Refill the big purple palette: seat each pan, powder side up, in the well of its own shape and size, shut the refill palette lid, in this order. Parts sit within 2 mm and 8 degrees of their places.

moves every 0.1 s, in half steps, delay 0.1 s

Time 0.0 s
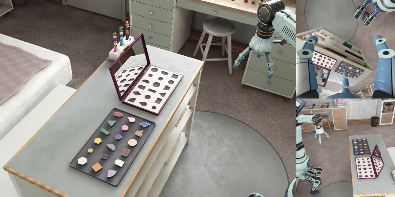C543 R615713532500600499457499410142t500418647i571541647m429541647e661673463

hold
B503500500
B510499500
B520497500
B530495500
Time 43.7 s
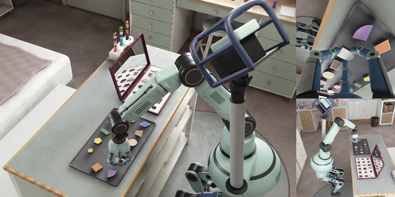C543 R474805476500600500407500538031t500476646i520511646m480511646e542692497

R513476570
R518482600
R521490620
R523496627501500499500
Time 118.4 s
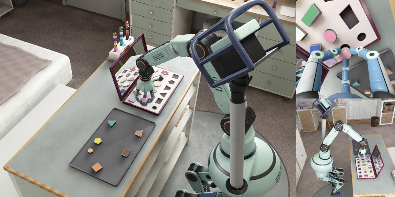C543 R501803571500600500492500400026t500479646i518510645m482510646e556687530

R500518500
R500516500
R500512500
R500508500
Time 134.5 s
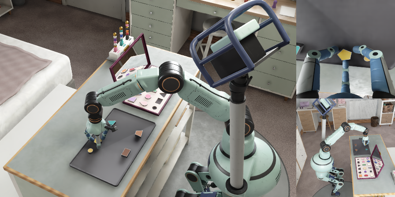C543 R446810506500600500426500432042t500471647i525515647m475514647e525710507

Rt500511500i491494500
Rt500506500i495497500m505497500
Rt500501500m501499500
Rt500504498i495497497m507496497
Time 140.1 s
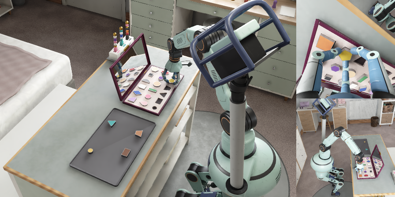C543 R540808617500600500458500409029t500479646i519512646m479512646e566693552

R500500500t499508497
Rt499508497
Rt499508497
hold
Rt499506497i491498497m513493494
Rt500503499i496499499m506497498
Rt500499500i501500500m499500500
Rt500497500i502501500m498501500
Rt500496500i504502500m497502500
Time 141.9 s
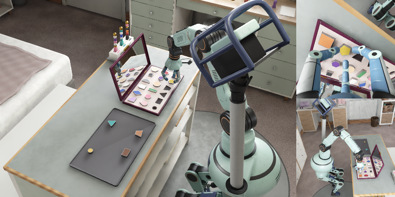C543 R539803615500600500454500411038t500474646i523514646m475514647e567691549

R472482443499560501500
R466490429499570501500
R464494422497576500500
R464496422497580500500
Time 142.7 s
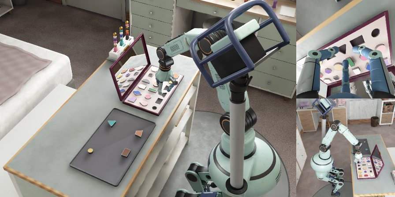C543 R524799585500600501400500498039t500472646i524514646m476514647e567682532

R464500422499582501500
R463500423497582500500
R463500423497580503500
R464502422497580503500
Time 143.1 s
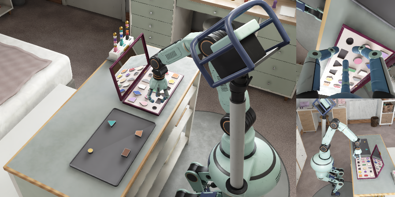C543 R516799567500600501418500557039t500472646i524514646m476514647e567680525

R464500422499582501500
R463500420499582501500
R463500423499580501500
R463500423496582502500
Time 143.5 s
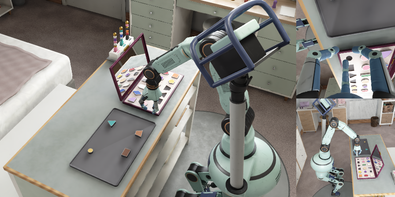C543 R508799550500600501465499594039t500472646i524514646m476514647e566678519

R464500422496582502500
R464502422499582501500
R464504424499580501500
R467508427499574501500
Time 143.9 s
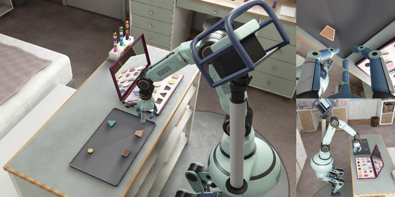C543 R500800532500600501526499597039t500472646i524514646m476514647e564679516

R470510436499566501500
R478510454499548501500
R485508472499530501500
R494504486499516501500
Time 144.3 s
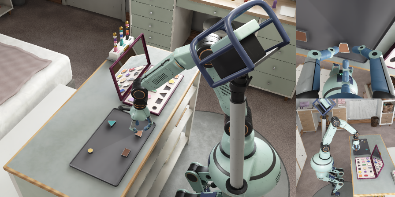C543 R495802520500600501563499577039t500472646i524514646m476514647e560680513

hold
hold
hold
R500512500
R500524500
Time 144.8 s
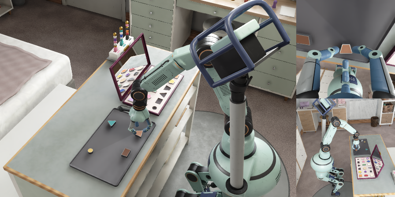C543 R494802519500600500567500574039t500472646i524514646m476514647e559681512

R500530500
R500528500
R500522500
R500516500
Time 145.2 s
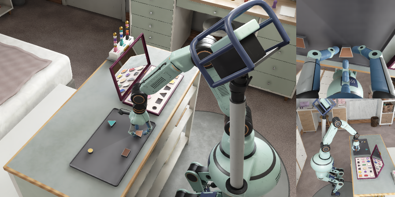C543 R494808519500600500567500574039t500472646i524514646m476514647e556683513

hold
R500502500
Rt500505500i495498500m505497500
Rt500502500i499500500m502499500
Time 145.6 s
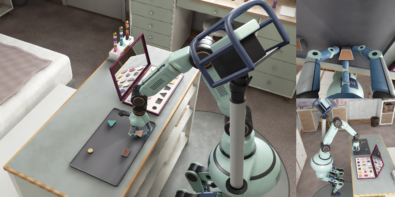C543 R494810519500600500567500574039t500472646i524514646m476514647e554683513

Rt500504499i494497498m506497498
Rt500504500i496498500m504498500
Ri497498501
Rt500499500i501500500m501500500
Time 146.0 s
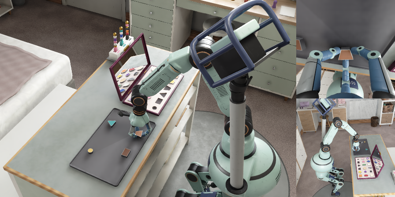C543 R494810519500600500567500574030t500477646i520512646m480511646e554683513

Rt500503498i495497497m505497497
Rt500507497i491494495m510494495
Rt500509497i489494495m510494495
Rt500508497
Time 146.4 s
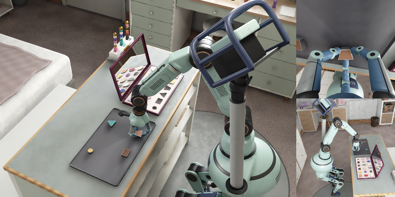C543 R494810519500600500567500574027t500477646i519511645m482510646e554683513

hold
hold
R501484501i491494496
R503466503500498500500
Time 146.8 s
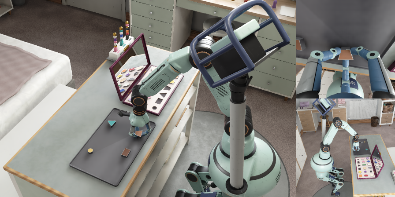C543 R494810519500600500567500574027t500478646i519511645m482510645e554683513

R506462511500490500500
R510470524500476500500
R520478546500456500500
R528484566501436499500
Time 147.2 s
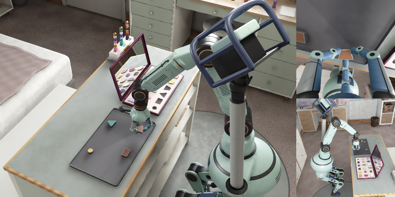C543 R496803522499600500560500580027t500478646i519511645m482510645e560680513

R534490577501424499500
R537496583501420499500
R537498585501418499500
R537498583501418499500
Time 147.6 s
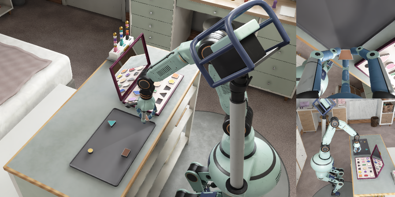C543 R503801538499600499510501599027t500478646i519511645m482510645e564679517

R537500583501416499500
R537500583503416500500
R536500584503418500500
R537500583501418499500
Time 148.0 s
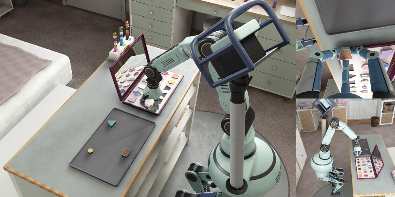C543 R511800556499600499450501587027t500478646i519511645m482510645e566679521

R537500583503416497500
R536500581503418497500
R537500583501418499500
R536502584501416499500
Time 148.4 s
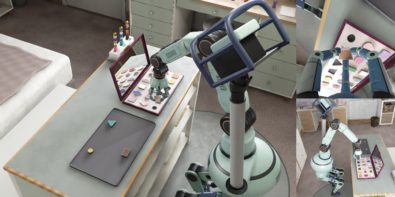C543 R519800575500600499409500541027t500478646i519511645m482510645e566681527

R537502583503418500500
R537504580503420500500
R534504574501426499500
R527506564501436499500
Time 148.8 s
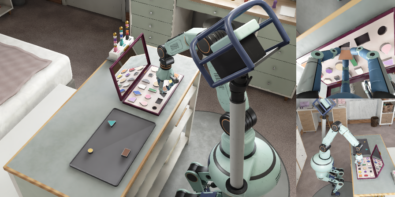C543 R527801593500600499402500481027t500478646i519511645m482510645e566684536

R519506543501454499500
R512504525501472499500
R505502513
R502502504501496501500
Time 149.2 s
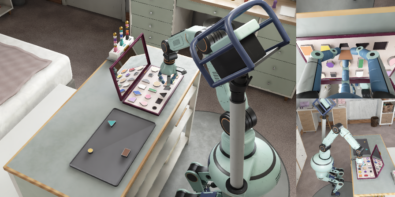C543 R532802603500600499415500447027t500478646i519511645m482510645e566687542

hold
hold
R501506499
R501512499500502500500
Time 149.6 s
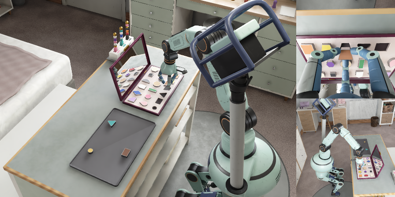C543 R532802604500600500416500445027t500478646i519511645m482510645e566687542

R501516499
R499518499
R500518500
R500516500
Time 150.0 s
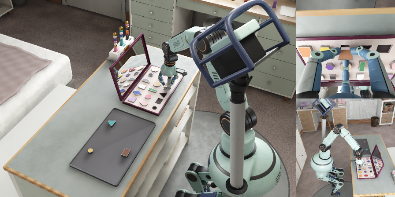C543 R532806603500600500416500446027t500478646i519511645m482510645e565688543

R500510500
R500508500
hold
hold
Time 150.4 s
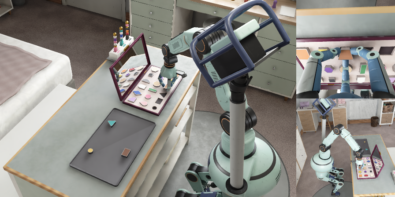C543 R532808603500600500416500446027t500478646i519511645m482510645e564689544

hold
Rt500504498i495497498m505498498
Rt500500501i499500500m501500500
Rt500498500i502501500m498501500
Rt500498500
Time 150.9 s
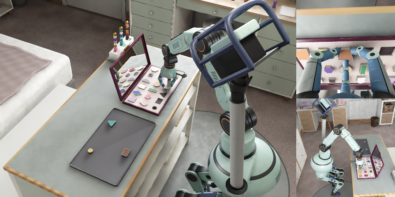C543 R532808604500600500416500446028t500478646i519511646m482511646e564689544

hold
hold
R500492500
R500478500
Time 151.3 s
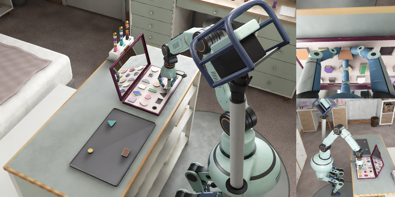C543 R532808603500600500416500446031t500476646i521512645m480511646e564689544

R493468493500502500500t500499501i501501501m498501501
R481468482500508500500
R462474464500516500500
R438480444500526500500
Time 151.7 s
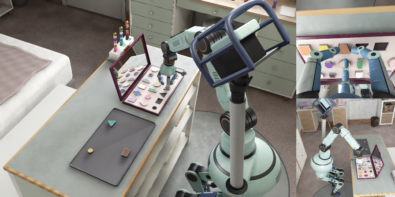C543 R530803602500600500414500449033t500475647i521513646m479512646e565687541

R420488427500534500500
R412492419500538500500
R410496414499538501500
R410500414499538501500
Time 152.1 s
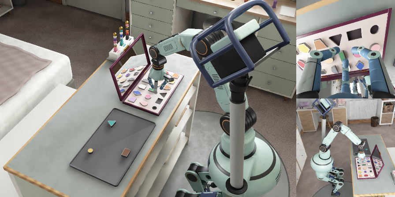C543 R514799587500600501404501471034t500475647i522513646m478512646e562685534

R409500416499540501500
R409500416499540501500
R407500415497540503500
R409500416497540503500
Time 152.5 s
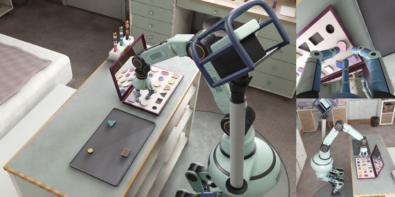C543 R494799568501600501400501500034t500475647i522513646m478512646e555687528

R410502417499540501500
R409504416499540501500
R415508419499538501500
R425510428499532501500
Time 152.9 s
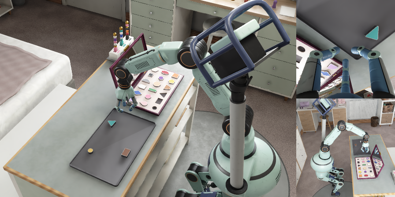C543 R474800549501600501405501530034t500475647i522513646m478512646e545692523

R441510446499526501500
R461508466499518501500
R480506481
R493504493499502501500
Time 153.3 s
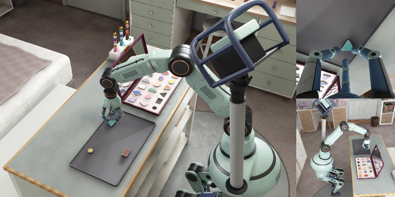C543 R461802537501600500412501548034t500475647i522513646m478512646e536699520

hold
hold
hold
R500510500
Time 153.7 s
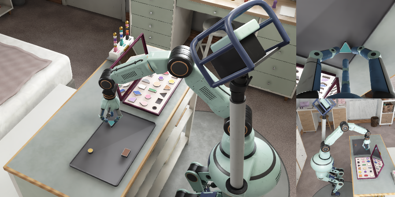C543 R460802536500600500413500549034t500475647i522513646m478512646e536699519

R500520500
R501528501
R501528501
R500524500500502500500
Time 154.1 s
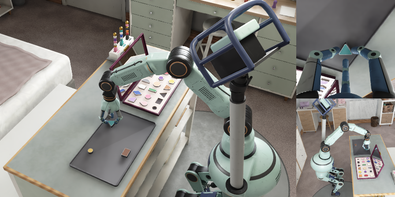C543 R460806536500600500413500549034t500475647i522513646m478512646e535701520

R500516500
R500508500
hold
hold
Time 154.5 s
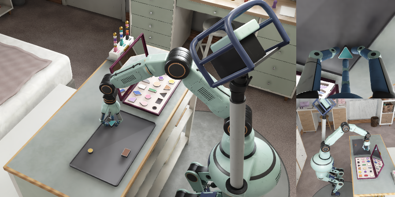C543 R460810536500600500413501550034t500475647i522513646m478512646e533702520

Rt500507500i496497500m505497500
Rt500503500i499499500m501499500
Rt500505498i494496498m506496498
Rt500506500i496498500m504498500
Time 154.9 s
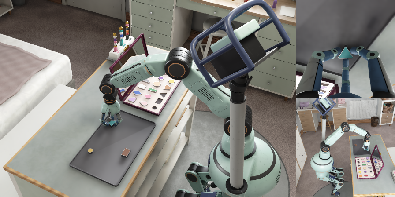C543 R460810536500600500413500550028t500479647i520511646m481511646e533702520

Rt500504500
Rt500500499i499500500m501500500
Rt500503497i494496496m506496496
Rt500507496i490494494m510494494
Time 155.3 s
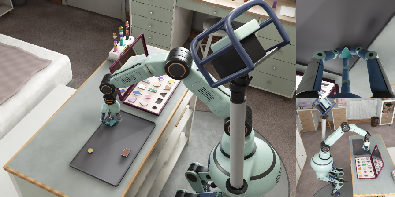C543 R460810536500600500413500550024t500481646i517511646m483510647e533702520

Rt500508496i489494494m511494494
Rt500508497i490495496
hold
hold
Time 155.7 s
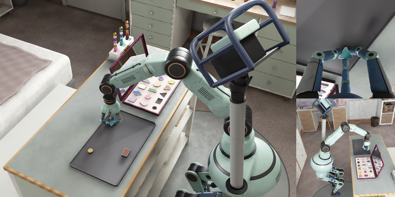C543 R460810536500600500413500550021t500482645i516510645m484509645e533702520

R500482500i490494495
R501466501
R513460510
R529464525500498500500
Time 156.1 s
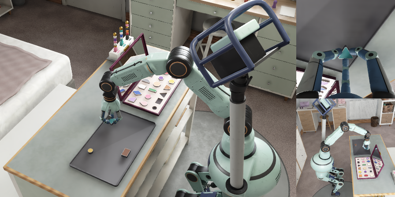C543 R460805536500600500413500550021t500482646i516510646m484509645e535701520

R553472545
R575480563500498500500
R589486574
R597492578501498499500
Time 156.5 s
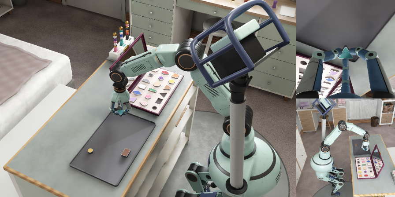C543 R474799547500600500413500548021t500482646i516509646m484509645e544693522

R598498580501496499500
R597500581
R595500580501498499500
R595500580501496499500
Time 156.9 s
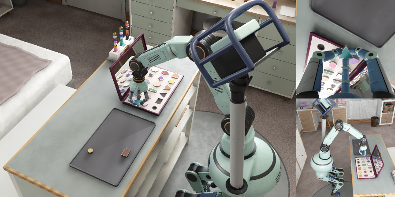C543 R495799565499600500412500547021t500482646i516509646m484509645e555686527

R597500578
R595500580501498499500
R587500571501498499500
R572500560501498499500
